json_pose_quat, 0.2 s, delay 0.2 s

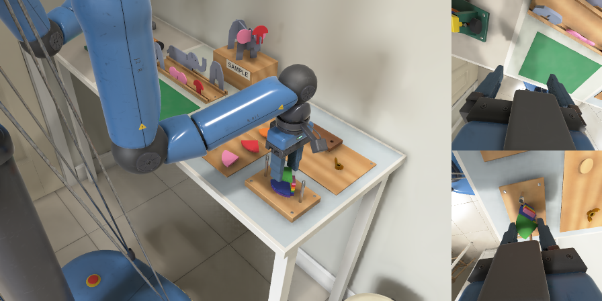R 352 -362 77, 0 0 -100, 97 -23 0, 44. L 506 308 140, 0 0 -100, 0 -100 0, 94. Base. Camera -284 -645 709, 62 44 -65, 59 -81 1
{"right": {"position": [0.352, -0.362, 0.077], "rotation": [0.000, 0.784, 0.621, -0.001], "gripper": 0.044}, "left": {"position": [0.506, 0.308, 0.140], "rotation": [0.000, 1.000, 0.000, 0.000], "gripper": 0.094}, "base": [0.000, 0.000, 0.000]}

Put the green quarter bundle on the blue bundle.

{"right": {"position": [0.353, -0.362, 0.049], "gripper": 0.041}}
